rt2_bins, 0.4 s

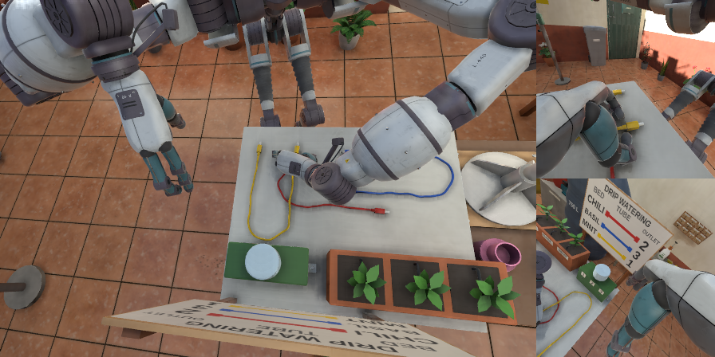R 599 -277 347, 0 0 -100, 100 0 0, 119, tips 21 -14 152, 30 130 154, 6 130 155. L 498 -37 7, -54 19 -82, 34 94 -1, 19, tips 24 -31 133, 25 -86 135, 8 -55 93. Base. Camera 865 -82 792, -36 -7 -93, 17 98 -14

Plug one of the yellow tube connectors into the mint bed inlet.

0 128 128 128 128 128 128 0 128 128 128 128 128 128 128 128 128 127 128 122 128 128 128 213 128 128 128 128 128 128 128 128 128 128 128 128
